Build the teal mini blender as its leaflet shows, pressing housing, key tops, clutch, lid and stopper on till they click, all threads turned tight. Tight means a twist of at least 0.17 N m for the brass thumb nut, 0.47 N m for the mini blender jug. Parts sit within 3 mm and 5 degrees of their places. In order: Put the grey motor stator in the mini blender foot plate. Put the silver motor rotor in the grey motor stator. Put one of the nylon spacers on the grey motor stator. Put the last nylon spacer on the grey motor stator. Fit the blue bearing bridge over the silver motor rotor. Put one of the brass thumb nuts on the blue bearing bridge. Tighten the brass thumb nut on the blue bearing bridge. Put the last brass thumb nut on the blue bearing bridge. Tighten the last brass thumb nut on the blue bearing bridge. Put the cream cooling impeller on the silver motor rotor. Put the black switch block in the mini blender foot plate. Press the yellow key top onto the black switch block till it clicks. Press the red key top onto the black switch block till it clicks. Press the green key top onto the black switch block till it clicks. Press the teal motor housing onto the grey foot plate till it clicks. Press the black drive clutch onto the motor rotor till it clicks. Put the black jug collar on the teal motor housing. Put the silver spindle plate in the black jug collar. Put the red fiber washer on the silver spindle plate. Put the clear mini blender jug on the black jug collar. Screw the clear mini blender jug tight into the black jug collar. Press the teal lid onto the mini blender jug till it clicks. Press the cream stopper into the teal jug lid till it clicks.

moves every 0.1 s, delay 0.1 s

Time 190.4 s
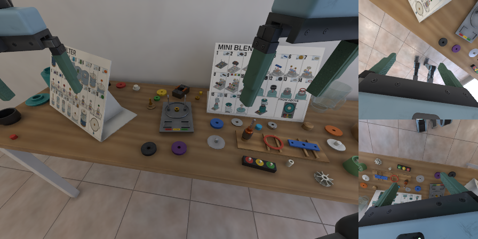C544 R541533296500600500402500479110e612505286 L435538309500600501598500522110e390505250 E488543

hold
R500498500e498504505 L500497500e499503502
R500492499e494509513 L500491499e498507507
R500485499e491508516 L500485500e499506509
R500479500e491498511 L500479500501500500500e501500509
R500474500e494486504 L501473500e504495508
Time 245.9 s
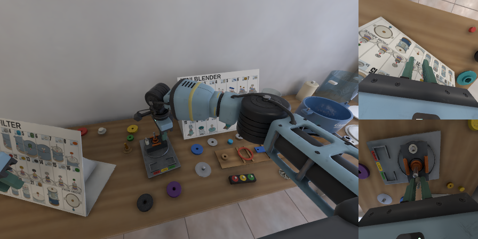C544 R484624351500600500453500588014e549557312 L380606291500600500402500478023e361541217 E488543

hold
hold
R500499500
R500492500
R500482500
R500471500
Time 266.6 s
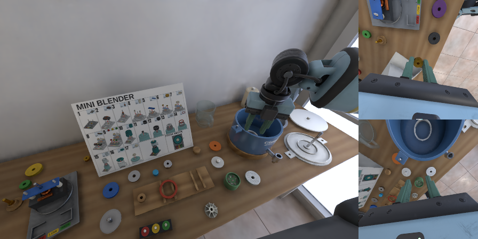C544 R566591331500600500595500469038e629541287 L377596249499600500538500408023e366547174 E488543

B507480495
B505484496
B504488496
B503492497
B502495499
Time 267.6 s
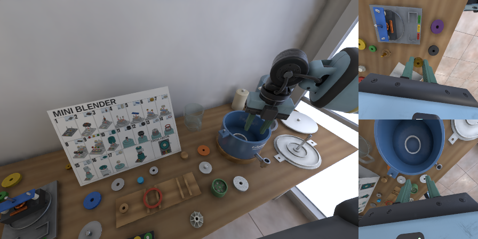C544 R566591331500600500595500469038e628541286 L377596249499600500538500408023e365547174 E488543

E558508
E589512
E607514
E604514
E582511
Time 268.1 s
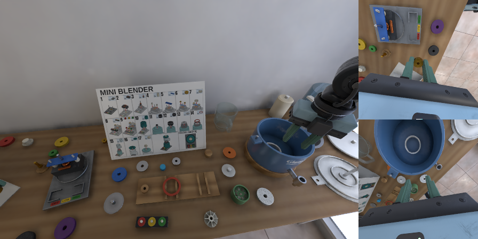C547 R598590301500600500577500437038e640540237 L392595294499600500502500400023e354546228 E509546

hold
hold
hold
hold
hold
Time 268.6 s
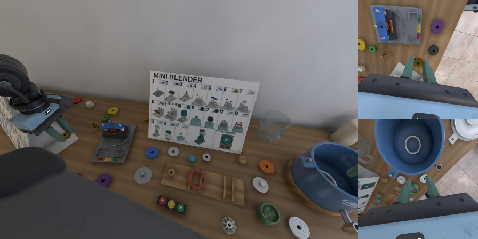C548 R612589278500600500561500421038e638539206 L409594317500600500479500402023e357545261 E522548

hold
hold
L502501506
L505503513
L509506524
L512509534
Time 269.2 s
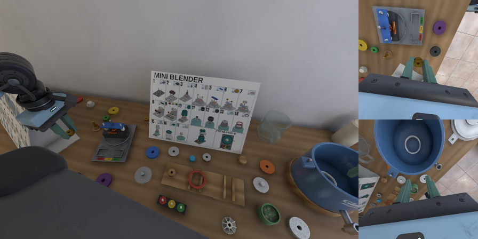C548 R612589278500600500561500421038e638539206 L411595321500600500479500402023e358545264 E522548

L515511541
L515513543
L515514540
L513514535
L508513523
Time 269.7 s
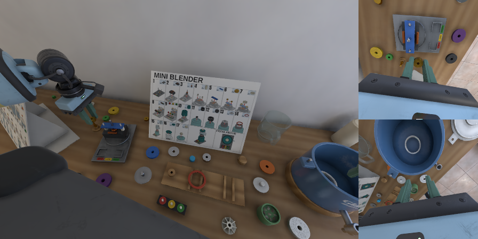C548 R612589278500600500561500421038e638539206 L419602344500600500479500402023e368544287 E522548

L504512512
hold
L500502500
hold
hold
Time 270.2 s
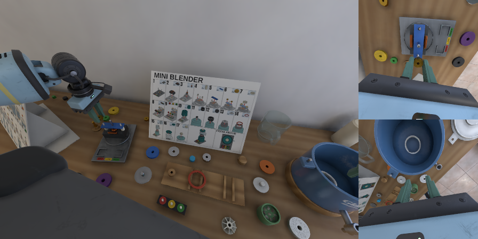C548 R612589278500600500561500421038e638539206 L420605347500600500479500402023e370544289 E522548

L500507500
L500514500
L500514500
L500511501
L500510500
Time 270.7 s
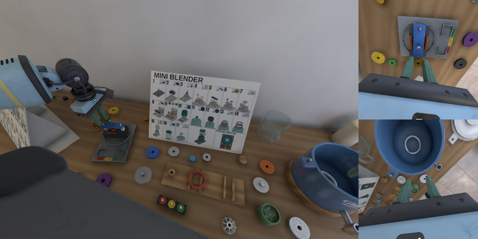C548 R612589278500600500561500421038e638539206 L420611347500600500479500402023e370545290 E522548

L500511500
L500508500
L500503500
hold
hold
L500502500500522500500
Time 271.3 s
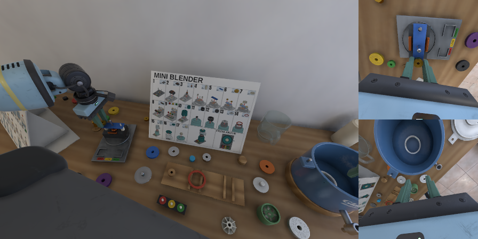C548 R612589278500600500561500421038e638539206 L420613347500600500479500402023e370546290 E522548

L500502500500544500500e500497501
L500502500500553500500
L500502500500553500500
L500502500500554500500
L500502500500554500500
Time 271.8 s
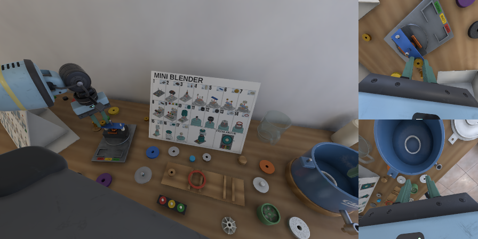C548 R612589279500600500561500421038e638539206 L420613347499600501411500455023e370545290 E522548

L500502500500554500500
L500502500500553500500
L500502500500554500500
L501502500500554500500e500498501
L501502500499554500500
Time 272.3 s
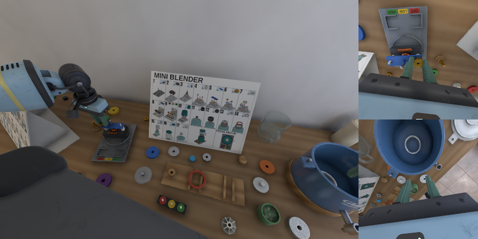C548 R612589278500600500561500421038e638539206 L420613347499600501413499549023e370545290 E522548

L501502500499554500500
L501501500500554500500
L501501500500554500500
L501501500499554500500
L501501500499554500500
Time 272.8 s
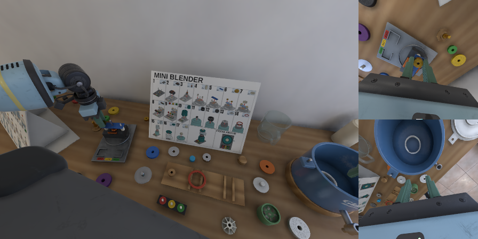C548 R612589278500600500561500421038e638539206 L420613347499600501492499600023e370545290 E522548

L501501500500554500500e500497501
L501501500499553500500
L501501500499554500500
L501501499500554500500
L501501499499553500500
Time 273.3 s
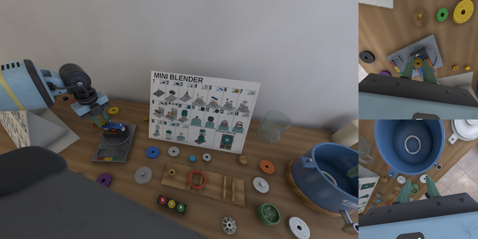C548 R612589278500600500561500421038e638539206 L420614347499600501579500562023e370545290 E522548

L501501499499553500500
L501501499499554500500
L501501499499554500500
L501501499499553500500
L501501499500550500500e500497501
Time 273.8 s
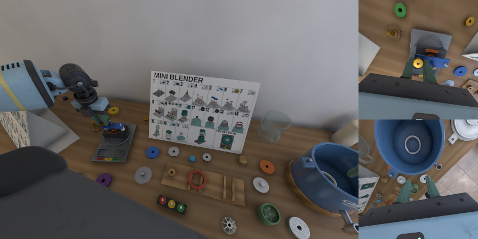C548 R612589278500600500561500421038e638539206 L420614347499600501598501479023e370546290 E522548

L500501499500532500500
L500501499499512500500
hold
hold
L500501499500500500510
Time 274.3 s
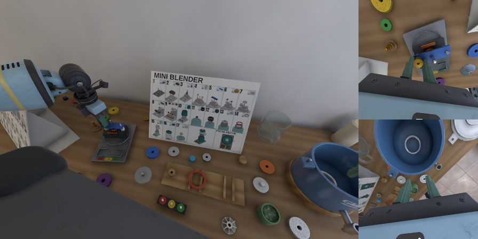C548 R612589278500600500561500421038e638539206 L420614347500600501583501444023e370545290 E522548

L500501499500500500509
hold
hold
L500500500500497500500
L500500500500479500500
L500500500500459500500
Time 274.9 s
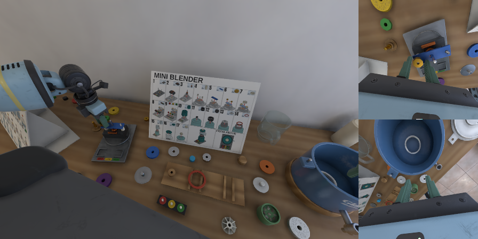C548 R612589278500600500561500421038e638539206 L420614347500600501586501448032e370545290 E522548

L500500501500449500500
L500499501500447500500
L500500500500447500500
L501500500500447500500
L500500500500447500500
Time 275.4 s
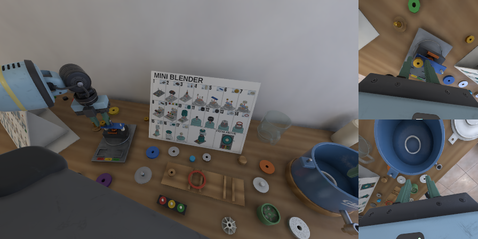C548 R612589278500600500561500421038e638539206 L420614347499600501596500529032e370546290 E522548

L500500500500447500500e499497500
L500500500501447500500
L501500500501447500500
L500500499500447500500
L500500500500447500500
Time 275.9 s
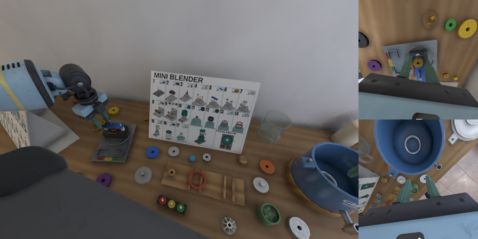C548 R612589278500600500561500421038e638539206 L420614347499600501529499596032e370545290 E522548

L500500500500447500500
L500500500500447500500
L500500500500447500500
L500500500500447500500e500497501
L500500500500447500500
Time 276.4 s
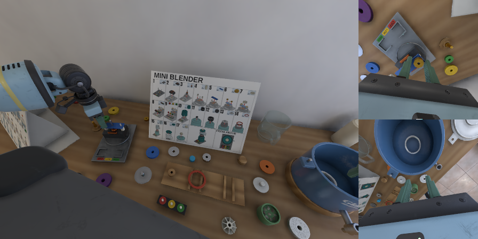C548 R612589278500600500561500421038e638539206 L420614347500600500437499578032e370546290 E522548

L500500501501447500500
L500501500500447500500
L500500500500447500500
L500500500500447500500
L500500500500447500500
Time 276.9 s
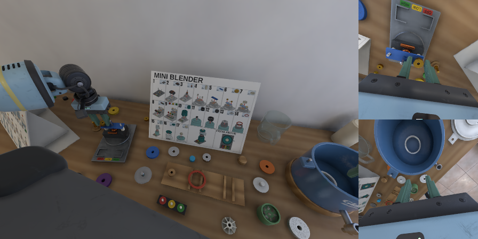C548 R612589278500600500561500421038e638539206 L420614347500600501402500481032e370546290 E522548

L500500500500447500500
L500500500500447500500e500497501
L500500500500447500500
L500499500500451500500
L500500499500469501500
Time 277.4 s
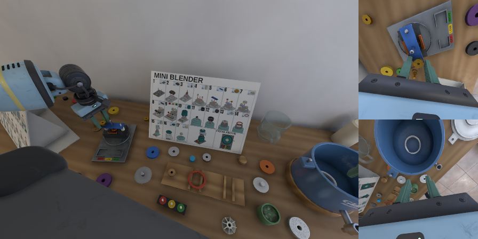C548 R612589278500600500561500421038e638539206 L420614347500600501461501408032e370545290 E522548

hold
L500500500500498500500
L500500501500500500493
hold
L500500500500500500493
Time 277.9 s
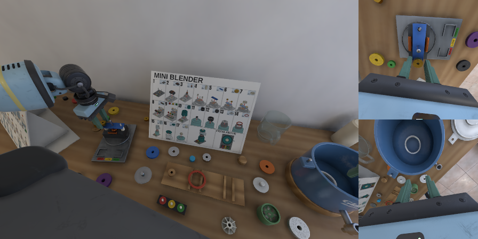C548 R612589278500600500561500421038e638539206 L420614347499600501478501402026e370545290 E522548

hold
L500500500500504500493
L500500500500522500500
L500500500500541500493
L500500500500551500500
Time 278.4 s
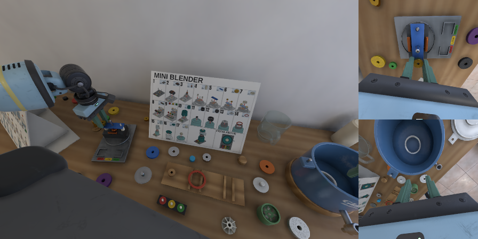C548 R612589278500600500561500421038e638539206 L420614347499600501458500409023e370546290 E522548

L500500500499553500500
L500500500499553500500
L500500500500553500500
L500500500500553500500e500497501
L500500500500553500500
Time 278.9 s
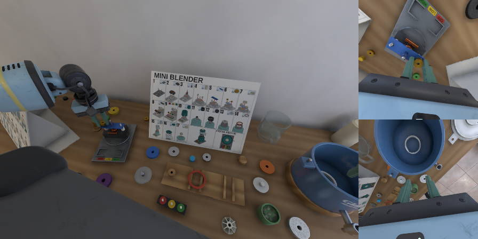C548 R612589278500600500561500421038e638539206 L420614347499600501401500484023e370545290 E522548

L501500501500553500500
L501500501499553500500
L501500500500553500500
L501500500500553500500
L501500500500553499500
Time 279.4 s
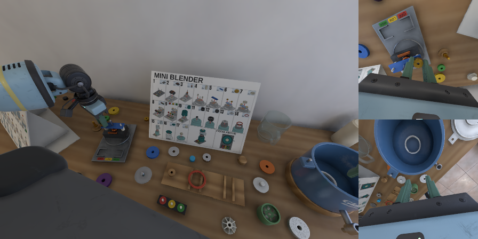C548 R612589278500600500561500421038e638539206 L420614347499600501431499573023e370546290 E522548

L501500500500554499500
L501500500500554500500e500498501
L501500500499553500500
L501500500499553500500
L501500500500553500500
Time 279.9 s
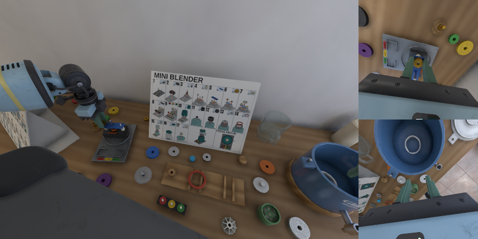C548 R612589278500600500561500421038e638539206 L420614347499600501513499599023e370545290 E522548

L501500500500553500500
L501499499499553500500
L501499499499553500500e501498502
L501499499499553500500
L501499499499553500500
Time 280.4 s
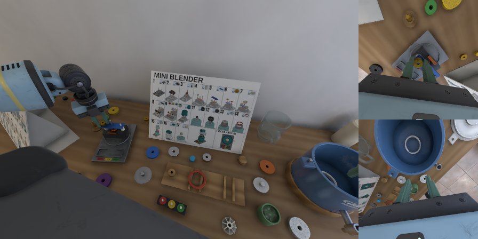C548 R612589278500600500561500421038e638539206 L420614347500600501589500545023e370545290 E522548

L501499499499553500500
L501499499500553500500
L501499499500550500500
L500499499499532500500
hold
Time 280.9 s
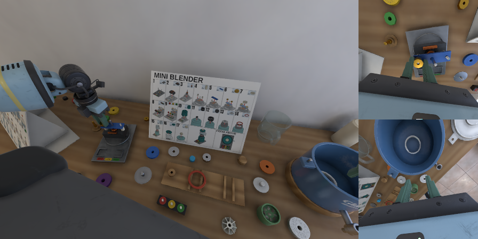C548 R612589278500600500561500421038e638539206 L420614347500600501588501452023e370546290 E522548

hold
hold
L500499499500500500510
L500499499500500500509
hold
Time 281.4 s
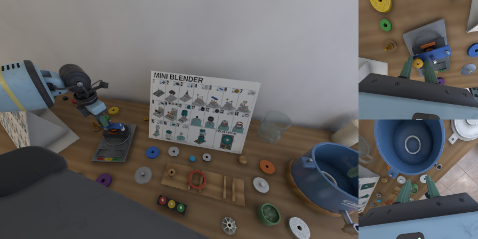C548 R612589278500600500561500421038e638539206 L420614347500600501582501443032e370546290 E522548

hold
L500500501500488500500
L500500500500467500500e500497501
L500500500500452500500
L500500500500448500500
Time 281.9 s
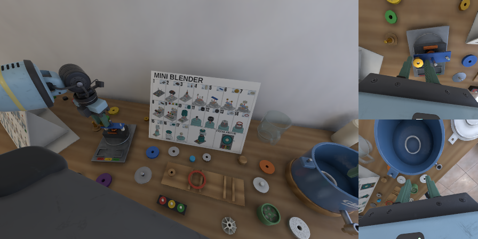C548 R612589278500600500561500421038e638539206 L420614347500600501598500481032e370545290 E522548

L500501500500447500500
L500500500500446500500
L500500500500446500500
L500500500500447500500
L500500500500447500500e500497501
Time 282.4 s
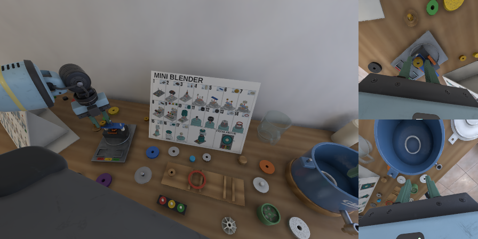C548 R612589278500600500561500421038e638539206 L420614347500600501570500572032e370546290 E522548

L500500500500447500500
L500500500500447500500
L500501499500447500500
L500500500500447500500
L500500500500446500500
